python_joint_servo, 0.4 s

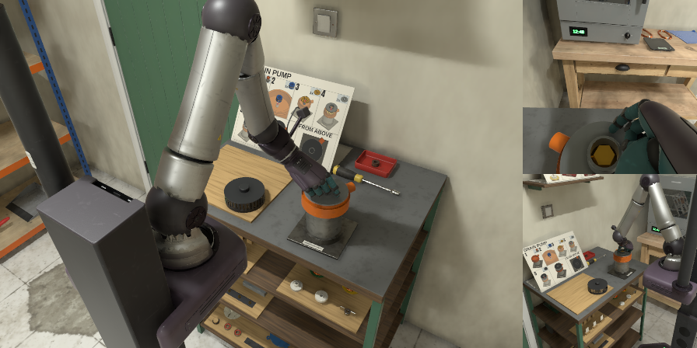R joints 6 32 13 123 102 -54 11, 464 -117 180, 47 -18 -86, -35 -94 0, 41, tips 15 8 125, 15 85 126, 7 44 71, -9 40 63, -22 40 55. Torso joints 813. Base. Camera -318 -475 896, 64 46 -62, 56 -83 -4
arm.servo_j([0.104, 0.560, 0.223, 2.145, 1.776, -0.946, 0.195])
arm.gripper.move(0.041)
arm.move_thumb(0.015, 0.008, 0.125)
arm.move_index(0.015, 0.085, 0.126)
arm.move_middle(0.007, 0.044, 0.071)
arm.move_ring(-0.009, 0.040, 0.063)
arm.move_little(-0.022, 0.040, 0.055)
torso.move(0.813)
base.move(0.000, 0.000, 0.000)

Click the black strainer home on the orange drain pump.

arm.servo_j([0.112, 0.493, 0.241, 2.154, 1.819, -0.955, 0.122])
arm.gripper.move(0.040)
arm.move_thumb(0.015, 0.009, 0.125)
arm.move_index(0.015, 0.084, 0.126)
arm.move_middle(0.007, 0.044, 0.074)
arm.move_ring(-0.009, 0.040, 0.066)
arm.move_little(-0.021, 0.039, 0.059)
